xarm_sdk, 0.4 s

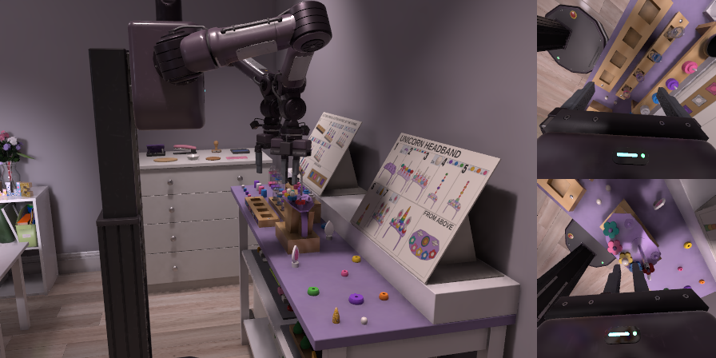R 378 -57 200, -5 -7 -100, 80 -60 0, 20. L 384 219 181, -1 0 -100, 86 51 -1, 110. Base. Camera 57 -1337 514, 19 95 -23, 98 -20 -1
right.set_servo_cartesian([378.3, -56.9, 199.9, 180.0, 5.1, 53.0])
right.set_gripper_position(152)
left.set_servo_cartesian([384.5, 219.2, 181.4, -179.7, -0.1, 120.6])
left.set_gripper_position(850)
base.move(0.0, 0.0, 0.0)

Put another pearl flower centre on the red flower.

right.set_servo_cartesian([385.4, -130.2, 194.9, 180.0, 4.5, 53.2])
right.set_gripper_position(198)
left.set_servo_cartesian([384.1, 218.9, 181.6, -179.7, -0.1, 120.6])
base.move(0.0, -0.2, 0.0)
